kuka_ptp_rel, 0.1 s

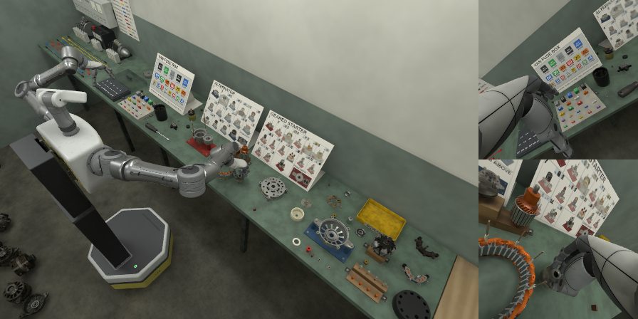R joints 72 90 -88 98 -121 56 -111, 584 -533 60, -6 -11 -99, 86 -52 0, 18, tips 15 31 135, 27 65 136, 7 65 135, -11 44 66. L joints -10 85 43 138 87 -89 42, 431 456 306, 0 0 -100, -100 0 0, 104, tips 9 10 133, 25 -112 135, 6 -113 135, -11 -113 131. Torso joints 703. Base. Camera -122 -1120 1254, 50 42 -76, 66 -75 2

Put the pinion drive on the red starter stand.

R: GRIP(3.3)
R: SET_ring({ring_x 0.0, ring_y 1.0, ring_z -2.0})
